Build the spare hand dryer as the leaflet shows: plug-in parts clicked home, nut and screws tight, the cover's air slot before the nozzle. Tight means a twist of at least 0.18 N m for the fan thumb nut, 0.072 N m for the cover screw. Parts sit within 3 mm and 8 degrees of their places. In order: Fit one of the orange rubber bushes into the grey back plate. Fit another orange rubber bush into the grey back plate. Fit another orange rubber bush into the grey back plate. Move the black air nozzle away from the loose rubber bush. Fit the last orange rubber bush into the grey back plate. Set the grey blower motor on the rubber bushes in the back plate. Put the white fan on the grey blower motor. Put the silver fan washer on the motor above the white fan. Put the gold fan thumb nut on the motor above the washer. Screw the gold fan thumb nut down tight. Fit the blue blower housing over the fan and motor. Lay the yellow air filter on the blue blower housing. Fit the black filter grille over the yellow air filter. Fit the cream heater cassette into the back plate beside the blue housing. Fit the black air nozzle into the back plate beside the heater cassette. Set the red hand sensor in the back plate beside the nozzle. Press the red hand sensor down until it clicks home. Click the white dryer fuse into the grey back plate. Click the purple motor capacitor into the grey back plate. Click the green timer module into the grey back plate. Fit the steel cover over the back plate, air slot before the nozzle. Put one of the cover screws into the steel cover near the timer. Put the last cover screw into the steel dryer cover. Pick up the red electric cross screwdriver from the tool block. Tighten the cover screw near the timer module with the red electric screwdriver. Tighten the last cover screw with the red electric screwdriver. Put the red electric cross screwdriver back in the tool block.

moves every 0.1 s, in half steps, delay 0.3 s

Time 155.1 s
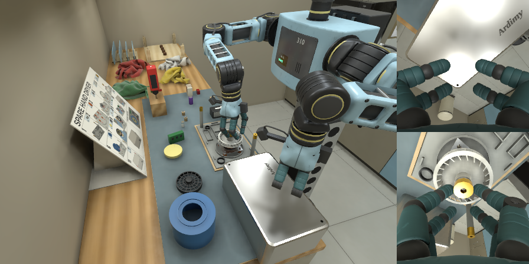C539 R531622394512599489570500572025t518480631i519521631m481519631r481482630e517562477 L550603324500600501553500585028t519522610i519478609m481478609r481522609e626560320

R482498507498646500500
R484500509498648500500
R486500512500644500500
R490500512500620500500
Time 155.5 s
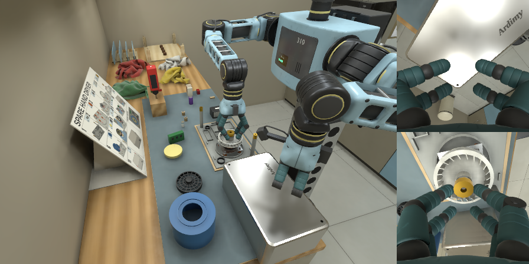C539 R527622393500598482600500498025t518481631i519522631m481519631r481482630e517559478 L550603324500600501553500585028t519522610i519478609m481478609r481522609e626560320

R494498511500590500500
R500498508498564500500e504546491 Le496500499
R499498508500544500500e503580496
R499500506500526500500e502576498
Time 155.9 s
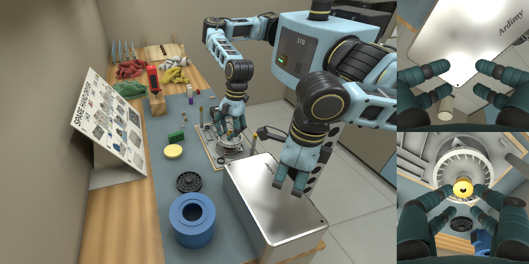C539 R524622395487598488569500427025t518480631i519521631m481519631r481482630e518557476 L550603324500600501553500585028t519522610i519478609m481478609r481522609e626560320

R499500506
R501500504500504502500
hold
hold
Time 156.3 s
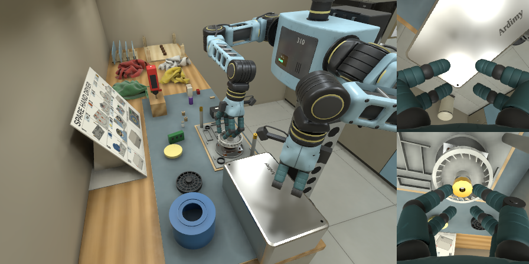C539 R524622396484598492544499410025t518480632i519521631m481519631r481482630e518565476 L550603324500600500553500585028t519522610i519478609m481478609r481522609e626560320

hold
Rt500501500i500499500
Rt500499500i500501500
Rt500497500i500502500m500503500r500497500
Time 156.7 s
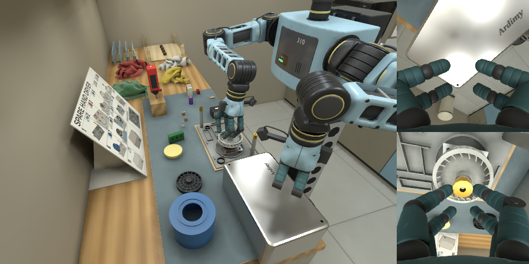C539 R524622396484598492542500409025t518480631i519521631m481519631r481482630e518567476 L550603324500600501553500585028t519522610i519478609m481478609r481522609e626560320

Rt500495500i500505500m500505500r500495500
Rt500495500i500505500m500506500r500494500
Ri500502500r500495500
hold
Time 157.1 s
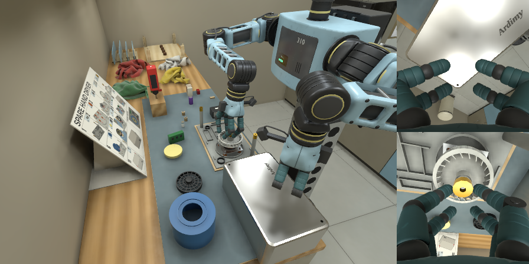C539 R524622396484598492543500409027t518479632i519522631m481519631r481482631e518567476 L550603324500600501553500585028t519522610i519478609m481478609r481522609e626560320

hold
R502498500500484500500
R505500497500458500500
R507500493500422498500
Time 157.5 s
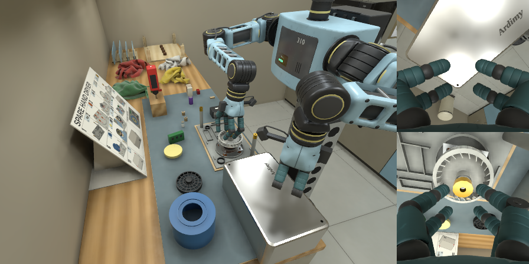C539 R524622396484598492543500409035t518474632i519526631m481525631r481476631e518567476 L550603324500600501553500585028t519522610i519478609m481478609r481522609e626560320

R512500492502390498500
R516500491502368498500
R518498493502356498500
R519498495502354498500
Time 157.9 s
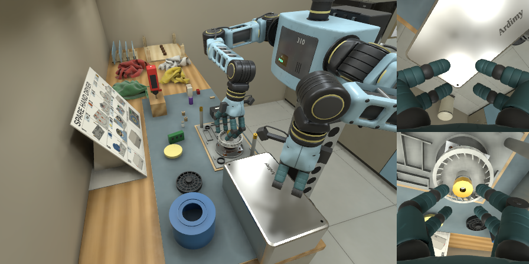C539 R524622395487598488564500423035t518474632i519525631m481525631r481475631e517567477 L550603324500600501553500585028t519522610i519478609m481478609r481522609e626560320

R520498500502352500500
R522500504500352500500
R521500508500352500500
R520500512502354500500
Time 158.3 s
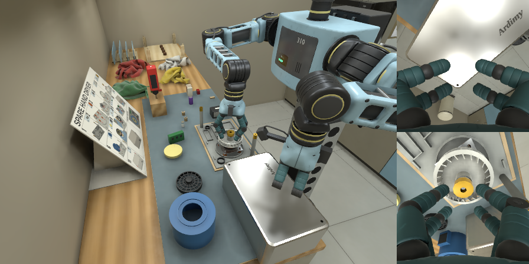C539 R527622393497599485598500481035t518474632i519525631m481525631r481475631e517567478 L550603324500600501553500585028t519522610i519478609m481478609r481522609e626560320

R517500515502354500500
R513500519502352502500
R510500520500352502500
R506498521500352502500
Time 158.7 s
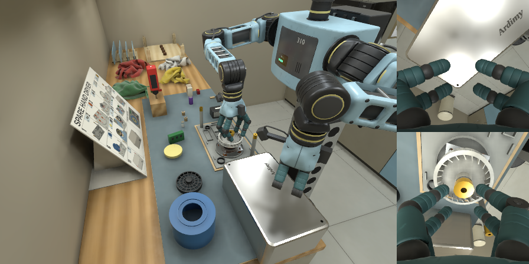C539 R530623394510599490574499567035t518474632i519525631m481525631r481475631e518568476 L550603324500600500553500585028t519522610i519478609m481478609r481522609e626560320

R502498523500354502500
R498498524500354502500
R494500523500352502500
R490500521500352502500
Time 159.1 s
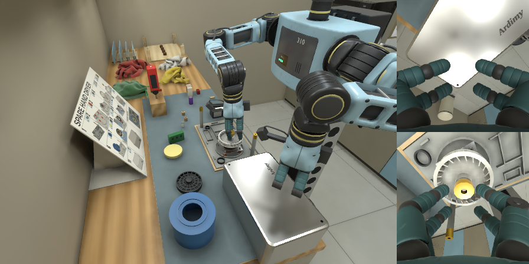C539 R532623397514599499511500599035t518474632i519525631m481525631r481475631e519567474 L550603324500600501553500585028t519522610i519478609m481478609r481522609e626560320

R487500518500352502500
R483500513500354500500
R482500509500354500500
R481500505500352500500
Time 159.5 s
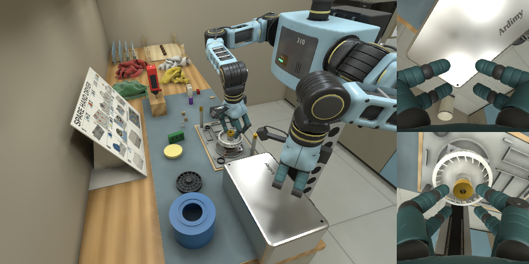C539 R531623400509599509434499576035t518474632i519525631m481525631r481475631e519566472 L550603324500600501553500585028t519522610i519478609m481478609r481522609e626560320

R481500503498352500500
R482500499498352500500
R483500495498354498500
R486500489500354498500
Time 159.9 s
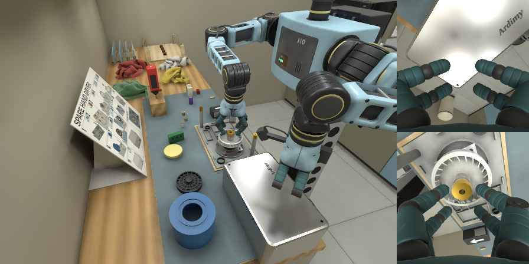C539 R528623402500599512400499504035t518474632i519525631m481525631r481475631e520564471 L550603324500600501553500585028t519522610i519478609m481478609r481522609e626560320

R486498485500354498500
R491498484500364498500
R494498487500382498500t500502500i500499500
R500500492500416500500t500506500i500495500m500490501r500509501
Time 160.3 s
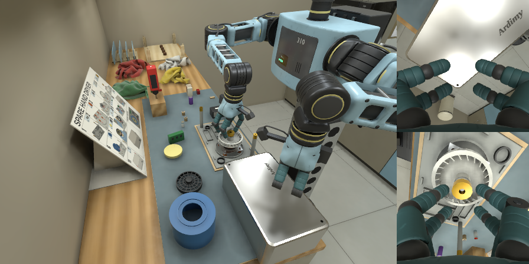C539 R524623401492599508430500429035t518474632i519525631m481525631r481475631e519562472 L550603324500600501553500585028t519522610i519478609m481478609r481522609e626560320

R501500496500452500500
Rt500506499i500495500m500495500r500504500
Rt500506500i500495500m500497500r500504500
Rt500501500i500495500
